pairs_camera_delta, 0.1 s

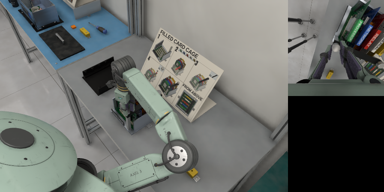R -71 59 1041, 1 65 76, 47 -67 58, 23. Base. Camera 989, 0 -65 -76

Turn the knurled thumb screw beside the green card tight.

position x=+0 y=-2 z=+1 rotation rx=+0.5 ry=+18.8 rz=+22.0 grip=-23 | base forward=+0 left=+0 turn_left=+0.0
